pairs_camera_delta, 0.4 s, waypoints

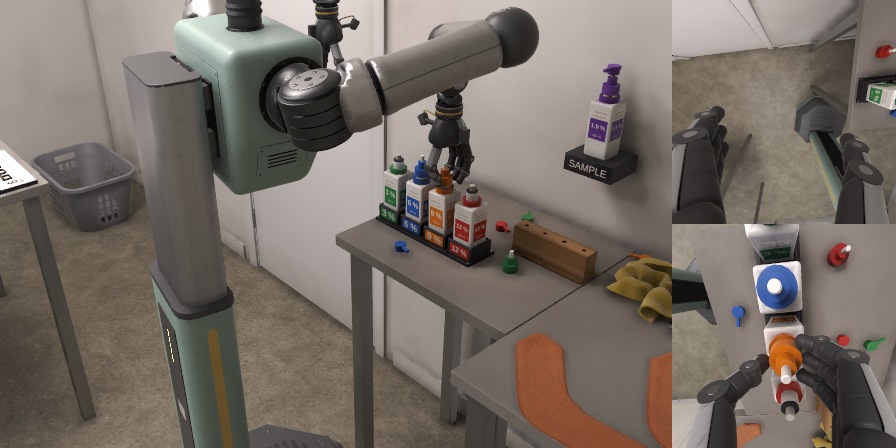R 250 -107 1622, 3 87 49, 78 -32 53, 35, tips 0 -25 145, 23 21 146, 0 28 147, -23 21 145. L -18 -401 1890, 3 88 48, 48 41 -78, 126, tips 0 76 145, 23 -74 147, 0 -74 147, -23 -74 147. Base. Camera 1720, -3 -87 -48

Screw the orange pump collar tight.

R: position x=+0 y=+0 z=+0 rotation rx=-0.1 ry=-0.9 rz=-0.5 grip=+10 thumb thumb_x=+0 thumb_y=-7 thumb_z=+0 index index_x=+0 index_y=+8 index_z=+0 middle middle_x=+0 middle_y=+3 middle_z=+0 ring ring_x=+0 ring_y=+9 ring_z=+2 | L: rotation rx=+0.1 ry=+0.0 rz=+0.0 | base forward=+0 left=+0 turn_left=+0.0
